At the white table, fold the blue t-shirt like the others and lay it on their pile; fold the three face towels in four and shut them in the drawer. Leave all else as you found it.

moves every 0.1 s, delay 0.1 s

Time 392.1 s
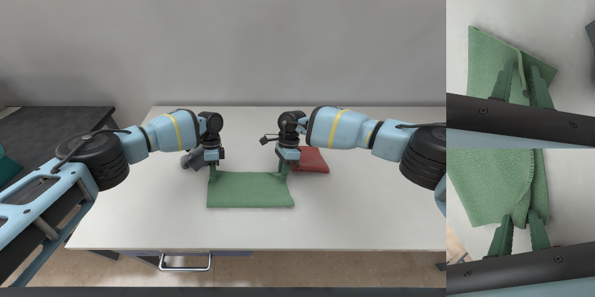C546 R558627332499592461503539592022e597551293 L490627329504591458492542590022e437561298 E500546

R500501505511500500500 L499500506512500501500
R500501507511500500500 L499501507512500501500
R500502508510501500500 L499502508511499500500
R500502509510500500500 L500502509511500500500
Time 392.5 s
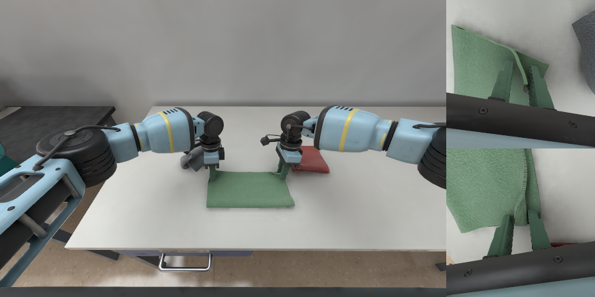C546 R557628335499597477502523597022e603549291 L490628332502597475491525596022e431558298 E500546

R501502509510500499500 L499502509511500501500e494492501
R500501509510500499500 L500501509511500501500
R500501508510500500500e506494497 L499501509510500501500
R501501510507500500500 L499501510508500501500
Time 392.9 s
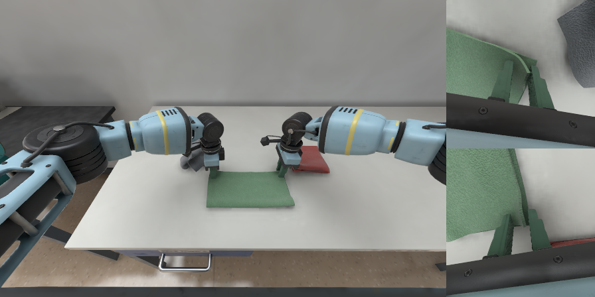C546 R557628338500600491502509600022e605548289 L490628335501600491491509599022e428556298 E500546

R501501512505500500500 L498501511505500501500
R500501513504500500500 L499500513504500500500
R500498512503500500504 L499498513503500500504
R499488509502499500500 L501488509
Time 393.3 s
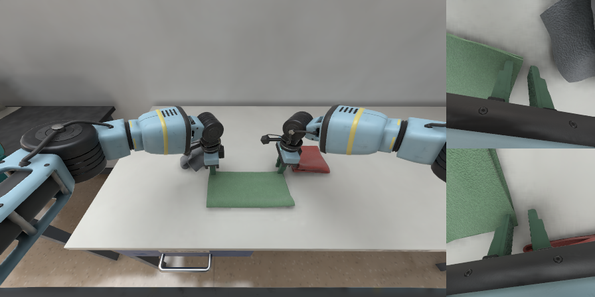C546 R558628343500600499502501600022e605547289 L489628340500600499491501600022e428555298 E500546

R499476507501498500507 L502477506501500500508
R499471505500498500500 L503471505
R501472503500498500503 L502472503500499500503e502483501
R509480494500497500500 L495479498500495500500
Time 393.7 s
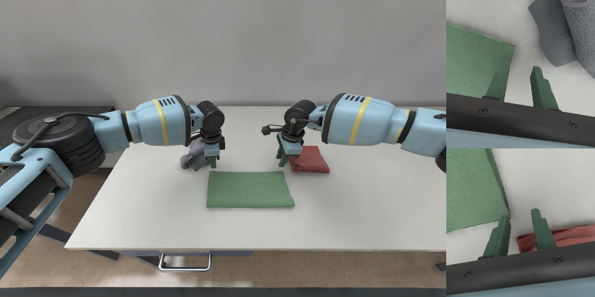C546 R557619346500600500500500600033e605543290 L490619343500600500491500600034e428551299 E500546

R518487485500497500500 L487486491500491500503
R522492479500497500500 L482490488499488500500
R523491480500496500505 L482489488499488500500
R523492480500496500500 L482490488500488500500
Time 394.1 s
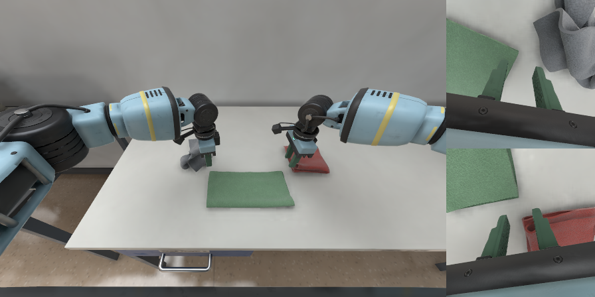C546 R565613340500600501495499600038e613540284 L484613340500600500477500597036e422547298 E500546

R522492480500497500503 L483491488500489500505
R522492480499497500500 L483490488500489500500
R523492480499497500503 L482490488499488500503
R523491480500497500500e520494477 L482490488499488500500e480491493
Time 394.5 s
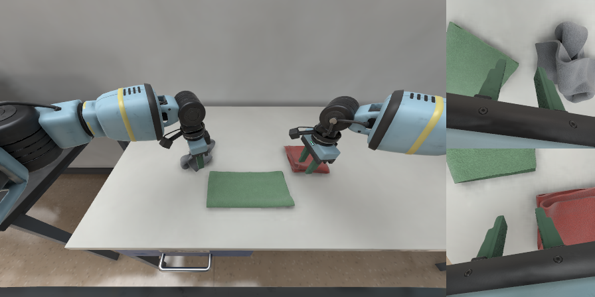C546 R574610331500600500490500600044e623538276 L477608334500600501461499592045e413544296 E500546

R523491480500497499503 L483490488499489500503e480490492
R523492480500496499500 L483490488500489500500
R523492480500496500503 L482490488500488500503
R523492479499497500500 L482491488500488500500
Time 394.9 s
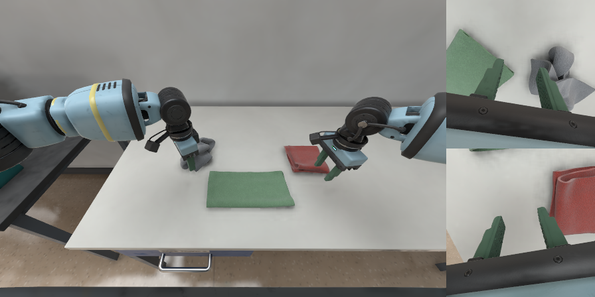C546 R584606323500600501485499599050e631536265 L469604329500600501445500584051e404540292 E500546

R521492481499497500500 L484491489499489500500
R513495489 L490494493
L496498498500498500500
hold
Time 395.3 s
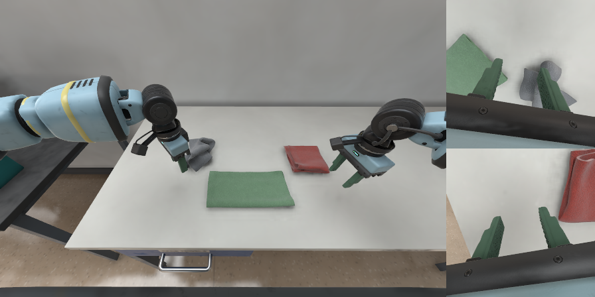C546 R591603317500600500482500598050e637537256 L464601325500600500435500576050e397539289 E500546

hold
hold
R500500499
R493501500500504500500 L497500499
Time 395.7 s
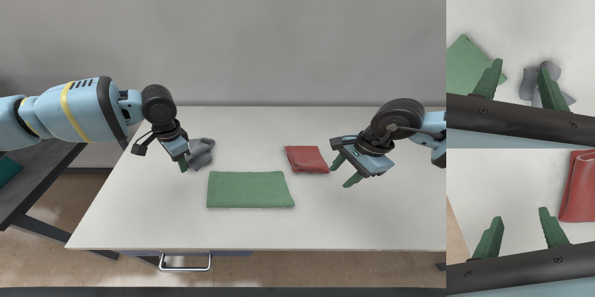C546 R591603317500600500482500598050e637537256 L464601326500600500435500576050e397539288 E500546

R479503501500511500500 L492499498
R468504502500516500500 L487499497
R465504502500518500500 L485499497
R466504502500518500500e485494522 L486499497
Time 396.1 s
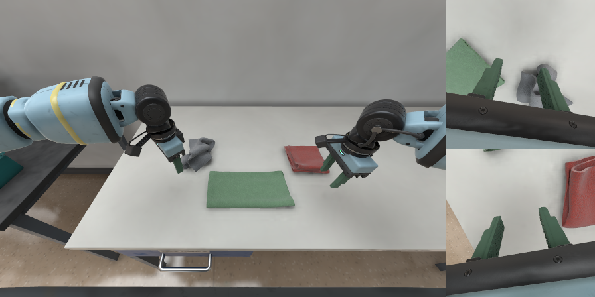C546 R582605317500600500499500600050e635537260 L460601324500600500435500576050e394539287 E500546

R467505501500518500500 L486499497
R467504501500519500500 L486499497
R466504502500518500500 L486499497e491496493
R466504502500518500500 L487499497
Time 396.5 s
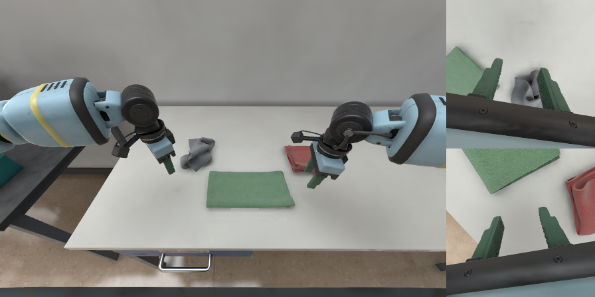C546 R567606318500600500526500596050e628535270 L454600323500600500435500576050e389539283 E500546

R467504502500518500500 L487499497
R467504502500518501500 L486499497
R466504502500518501500 L486499497
R466505502500518500500e475498520 L486499497
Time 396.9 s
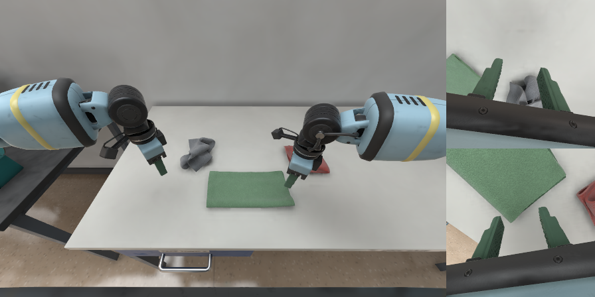C546 R553608319500600500551500586050e619535279 L448600322500600500435500576050e385538280 E500546

R466504502500518500500e472497520 L486499497
R467503502500518500500 L486499497
R466504501500518500500 L486499497
R466505502500518500500 L486499497
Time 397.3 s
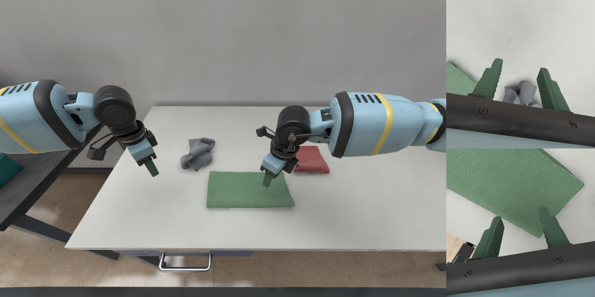C546 R538610319500600500572500569050e607535287 L442599320500600500435500576050e380538276 E500546

R466504502500518500500 L486499497
R466504502500518500500 L486499497
R467504502500518501500 L487499497
R467505502500518501500e469501511 L487499497
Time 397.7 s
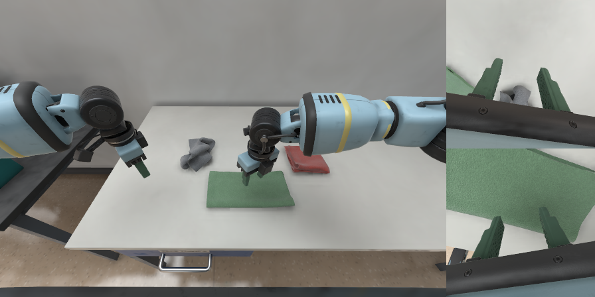C546 R522612320500600500590500544050e592537295 L436599319500600500435500576050e375539271 E500546

R467504502500517500500 L486498497
R468506501500516500500 L486499496
R472512501500514500500 L487500496
R475515502500512500500 L489500496
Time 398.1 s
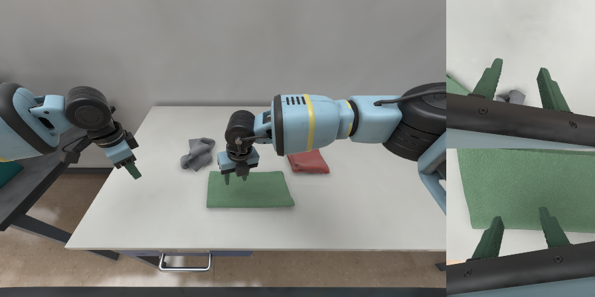C546 R509615321500600500598500522050e579538299 L430599317500600500435500576050e372539267 E500546

R476515501500512500500 L489500497
R476515501500512500500 L488500497
R475516501500511500500 L488500496
R481512501500509500500 L491500497
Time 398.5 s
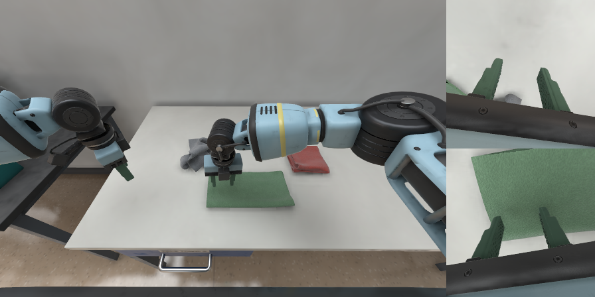C546 R499621321500600500600500506050e571542300 L426599316500600500435500576050e370540264 E500546

R491505501
L499500499
R501500500
L500500500
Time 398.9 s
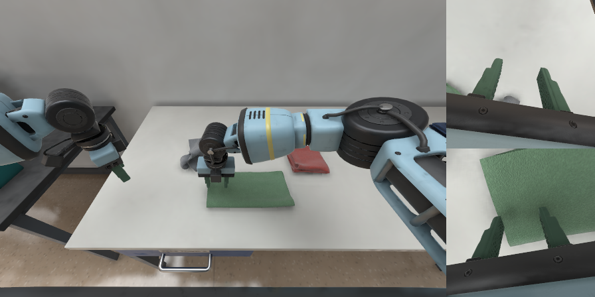C546 R496624322500600500600500501050e565544300 L424599315500600500435500576050e368540262 E500546

R500504500
R499511500
R498516500
R497517500
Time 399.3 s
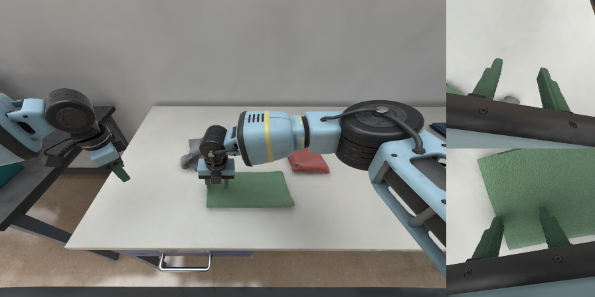C546 R495627322500600500600500501050e565546300 L424599315500600500435500576050e368540262 E500546

R497514499
hold
hold
hold
R502504499500500500496
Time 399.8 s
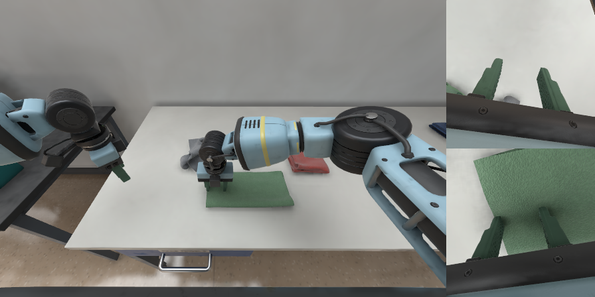C546 R495630322500600500600500501050e563549300 L424599315500600500435500576050e368540262 E500546

R503504499500500500490
R504504500
R504504500500500500493
R505504499
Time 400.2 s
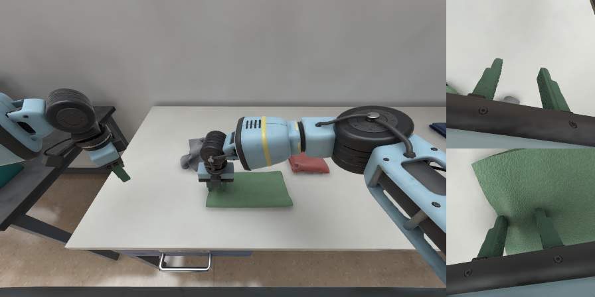C546 R495630322500600500600500501040e564548300 L424599315500600500435500576050e368540262 E500546

R505504499499500500494
R506504500
R505504500500500500494
R505504500
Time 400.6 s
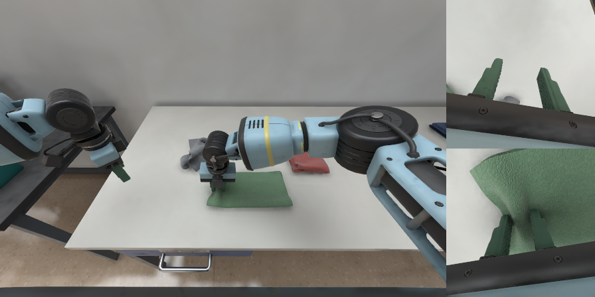C546 R497630322500600500600500501027e566548300 L424599315500600500435500576050e368540262 E500546

R506504500500500500490
R508503500499500500490
R510504499499500499493
R508504499500500499493
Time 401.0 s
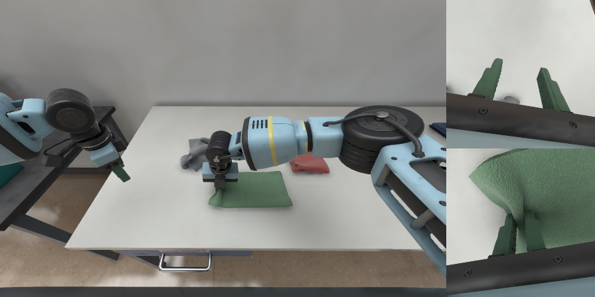C546 R499630322499600500600501501014e568548300 L424599315500600500435500576050e368540262 E500546

R504503500500500500495
R502503500500500500495
hold
hold
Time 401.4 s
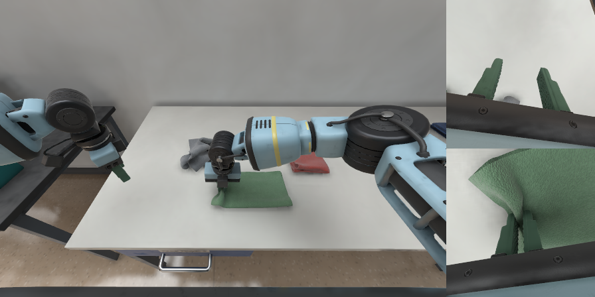C546 R500630322499600500600501501009e569548300 L424599315500600500435500576050e368540262 E500546

R504497500
R506491500
R506486500
R505484500
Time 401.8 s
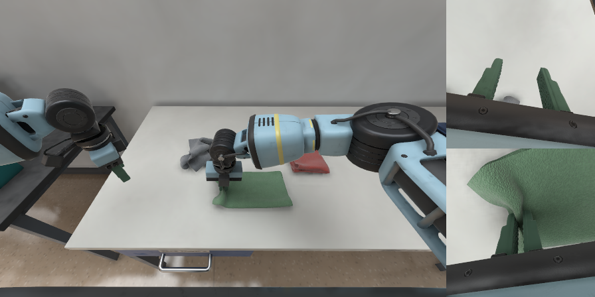C546 R502628321500600501600500501009e571547300 L424599315500600500435500576050e368540262 E500546

R505484500
R505485500e505488499
R507487500499500502500
R509488500499500504500
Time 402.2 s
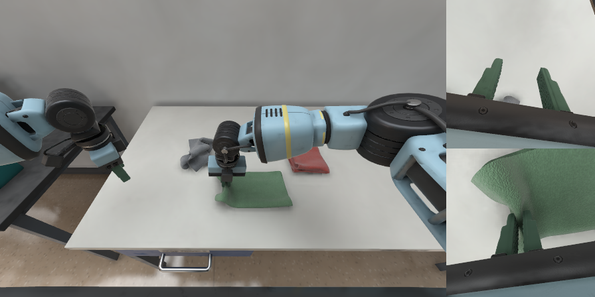C546 R504621322500600500600500501009e573542300 L424599315500600500435500576050e368540262 E500546

R511490500500500505500
R511490501500500504500
R511490501500500504500
R511490500500500505500
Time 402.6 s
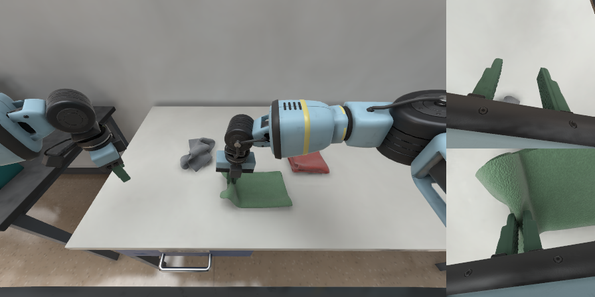C546 R508617322493600500600507501009e581540298 L424599315500600500435500576050e368540262 E500546

R511490500500500505500
R511490501500500505500
R512493501500500505500
R513496500500500505500
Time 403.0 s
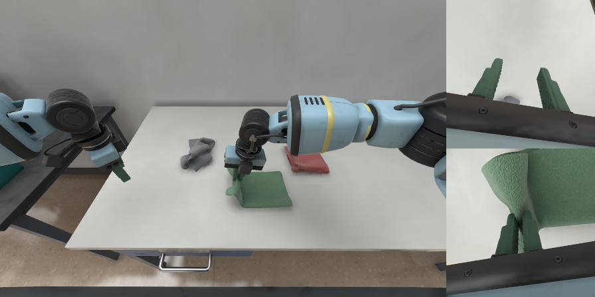C546 R513613322486599500599514501009e590539296 L424599315500600500435500576050e368540262 E500546

R514497500500500505500
R514497501500500505500
R514497500500500505500
R513497500500500505500
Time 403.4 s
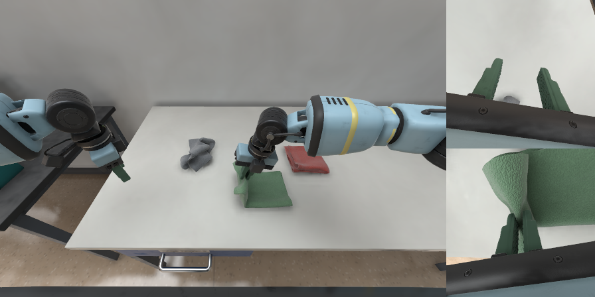C546 R519611322479598500598521501008e599540293 L424599315500600500435500576050e368540262 E500546

R513497501500500505500
R513498500500500505500
R514501500500500505500
R514503501500500506500
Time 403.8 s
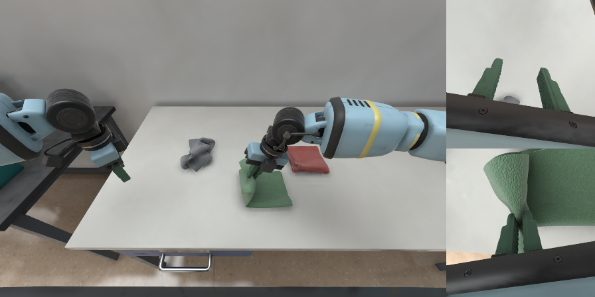C546 R525610322472596500596528501008e606541289 L424599315500600500435500576050e368540262 E500546

R514505501499500506500
R515505500500500506500e517505488
R515505500500500506500 Le501497501
R514504501500500507500
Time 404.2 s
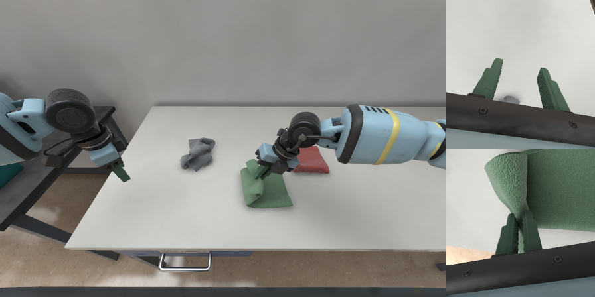C546 R531612322464593500593536501008e614544283 L424599315500600500435500576050e368540262 E500546

R514504501500500507500
R514506501500500506500
R513508500500500506500
R511510501500500506500
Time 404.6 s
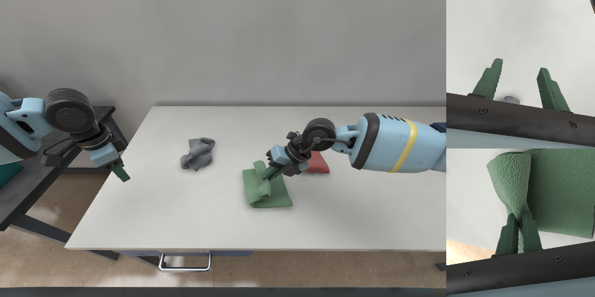C546 R537614322456590500590544501008e621547278 L424598315500600500435500576050e368539262 E500546

R511511500500500506500
R511510500500500506500
R511510500500500506500
R510511500500500505500
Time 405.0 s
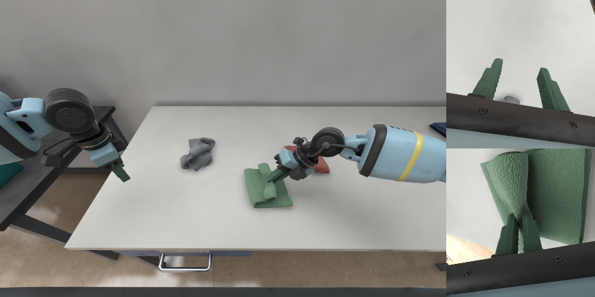C546 R543619322448585499585552501008e626552272 L424598315500600500435500576050e368539262 E500546

R508510501500500504500
R506509500500500503500
R505509500501500503500
R504509500501500503500
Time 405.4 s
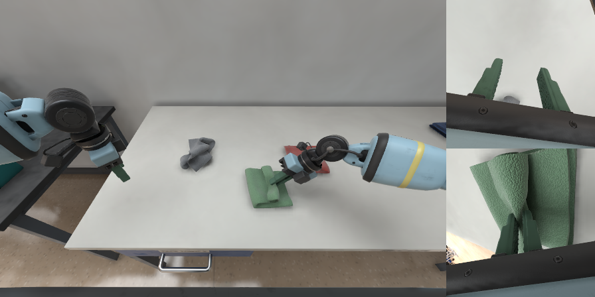C546 R545623322444583499583556501008e627555270 L424598315500600500435500576050e368539262 E500546

R502506500
R501502500
hold
hold
R499500500500500500510
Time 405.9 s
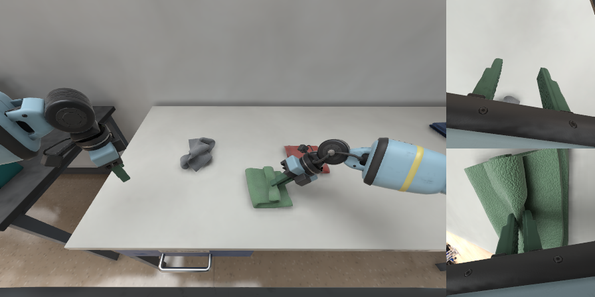C546 R546625323442582500582558501008e628556269 L424598315500600500435500576050e368539262 E500546

R499500499499500500509
R499499499
R499498499500500500508
hold
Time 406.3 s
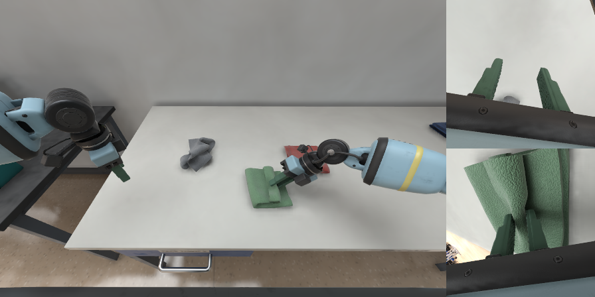C546 R546625322442582499582558500018e628556269 L424598315500600500435500576050e368539262 E500546

R500499499500500499500
R502501499500500494500
R504502500500500488500
R506503500500500485500e491486512
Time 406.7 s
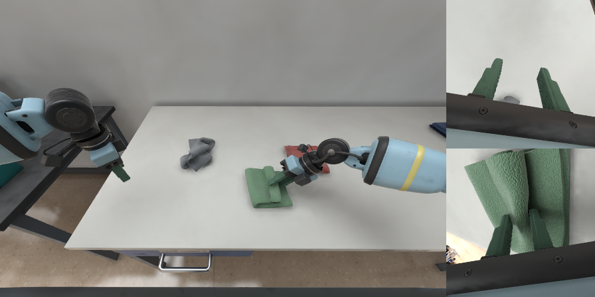C546 R546624322445584500584555501026e628555270 L424598315500600500435500576050e368539262 E500546

R507502500500500485500e491485512
R507502500500500485500
R508503500500500484500
R510502501500500484500
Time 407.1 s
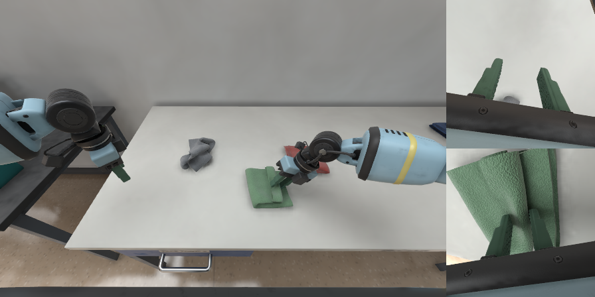C546 R549625322465594500594535501026e624550275 L424599315500600500435500576050e368539262 E500546

R512503500500500485500
R513503500500500485500
R513502500500500486500
R513502500500500490500
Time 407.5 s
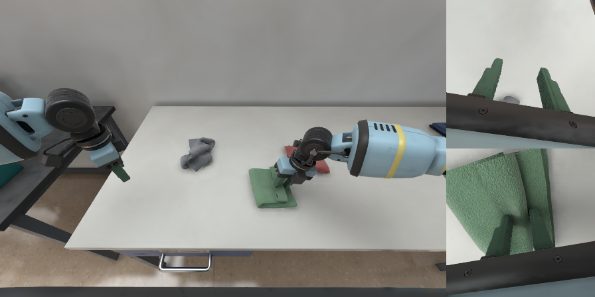C546 R554626322487599500599513501026e620546279 L424598315500600500435500576050e368539262 E500546

R513502500500500494500
R513501499500500497500
R513501499500500498500
R512502500500500498500
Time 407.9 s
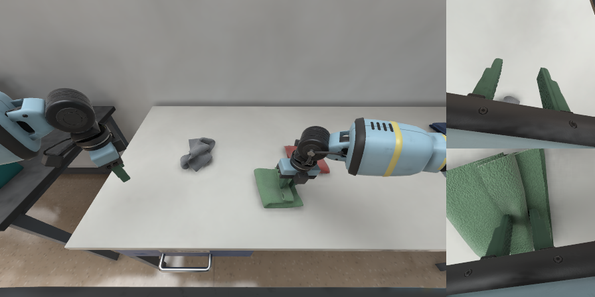C546 R559626322497600500600503501026e619545279 L424599315500600500435500576050e368539262 E500546

R512500500500500497507
R511493500
R508486500500500499507
R506482500e506489494
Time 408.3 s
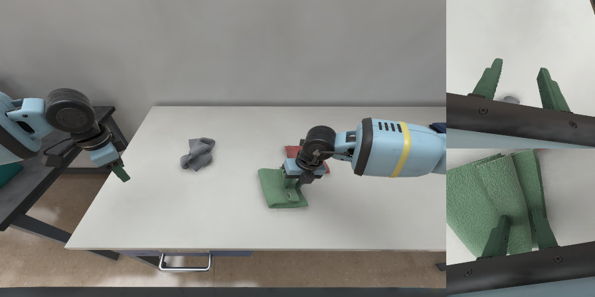C546 R564625322500600500600500501033e621544277 L424599315500600500435500576050e368539262 E500546

R507480500500500500503e504488495
R510477496499504500500
R513474493500509500504
R516474491500512500500
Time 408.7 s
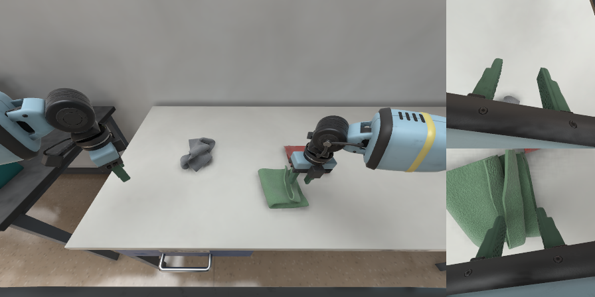C546 R568617322500600500600500498043e624540274 L424599315500600500435500576050e369539262 E500546

R516473491500512500503
R516473490499512500500
R514475491499511500500
R509484495
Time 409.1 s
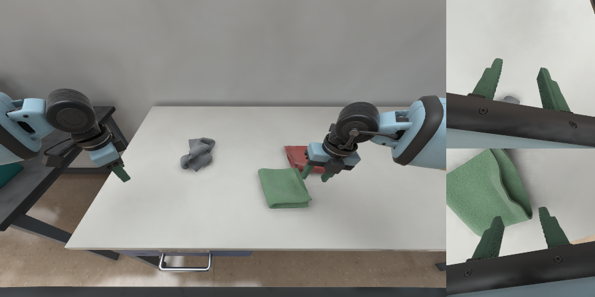C546 R574605318500600500598500481050e630537267 L424599315500600500435500576050e368539262 E500546

R503494498500502500500
hold
hold
hold
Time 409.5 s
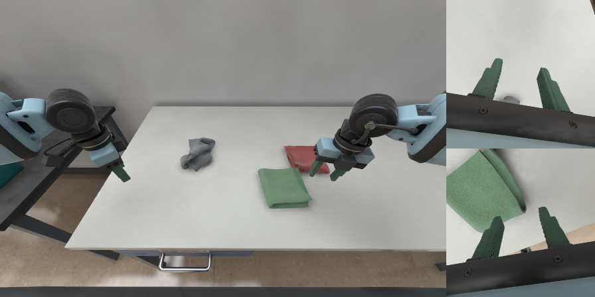C546 R576601316500600500597500475050e632536264 L424599315500600500435500576050e368539262 E500546

B504503500
B510510500
B516517500
B522524499
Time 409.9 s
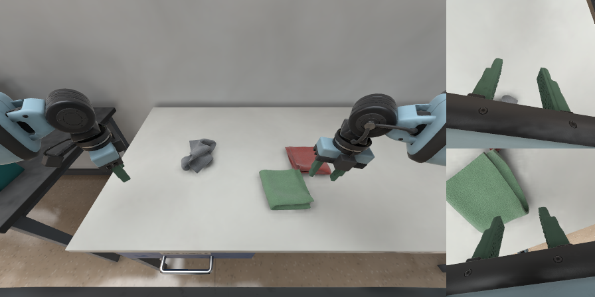C546 R576601317500600500597500475050e632536264 L424598315500600500435500576050e369539262 E500546

B527528499
B530532499
B532534500
B532534500
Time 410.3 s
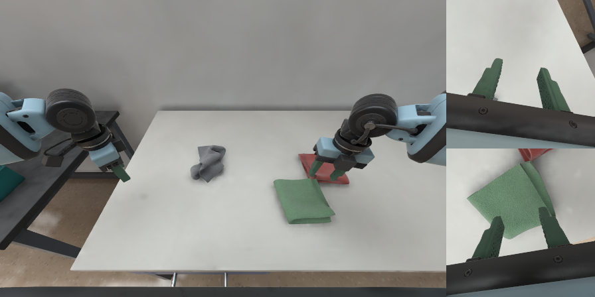C546 R576601316500600500597500475050e634536262 L424599315500600500435500576050e370539260 E500546

B531532499
B528529499
B524525500
B519519500
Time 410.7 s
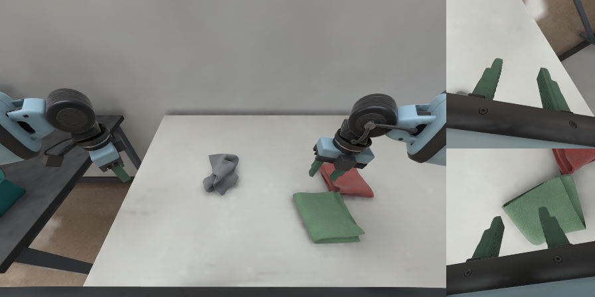C546 R576601316500600500597500475050e632535264 L424599315501600500435500576050e369539262 E500546

B513513500
hold
hold
hold
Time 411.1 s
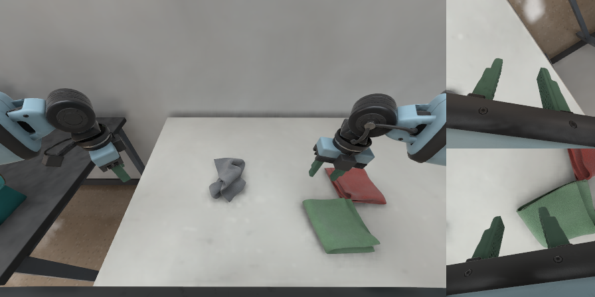C546 R577601316500600500597500475050e632535264 L424599315501600500435500576050e369539262 E500546

hold
hold
hold
hold
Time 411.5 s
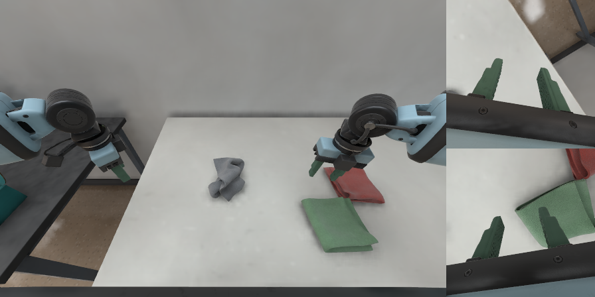C546 R576601316500600500597500475050e632535264 L424599315500600500435500576050e369539262 E500546

hold
R483501508500502500500
R466503516500504500500
R457503520500505500500
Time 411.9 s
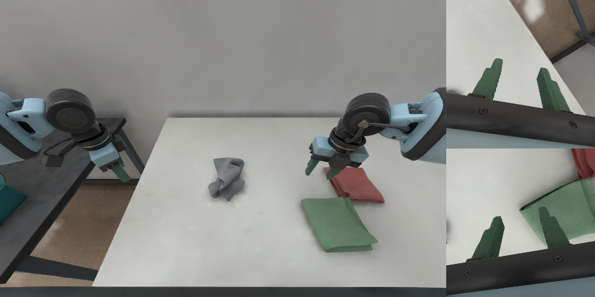C546 R571601319500600500596500473050e630535266 L424599315500600500435500576050e368539262 E500546

R458503519500505500500
R459503519500506500500e466495531
R459503519500506500500e466497528
R459502520500505500500e465501526
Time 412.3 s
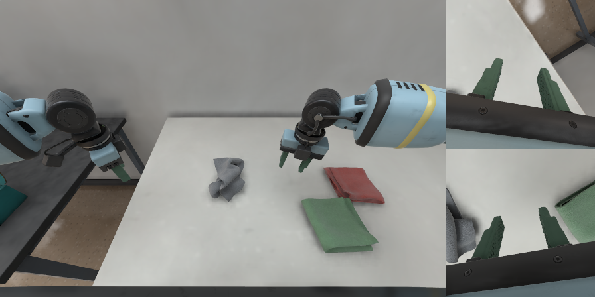C546 R554603327500600500594500465050e617535281 L424599315500600500435500576050e368539262 E500546

R459504519500505500500e464504524
R458502520500505501500e463501521
R458503519500505501500
R459503519500505500500
